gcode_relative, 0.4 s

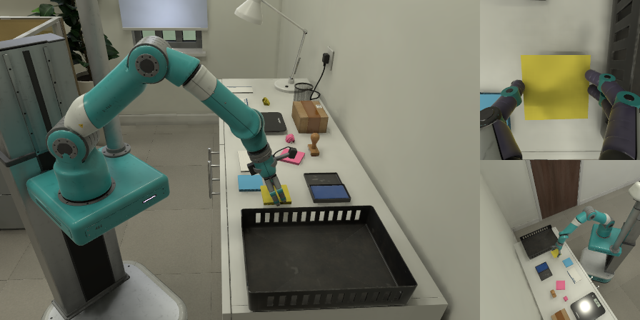R 451 345 859, 28 26 -92, 75 -66 5, 68, tips 0 -47 122, 10 34 123, -10 38 123. Camera 892 -315 1460, -56 63 -54, 75 67 1

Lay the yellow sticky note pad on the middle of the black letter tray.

G91 G1 X-0.6 Y-0.4 Z29.1 A0.0 B0.0 C0.0 S53.1
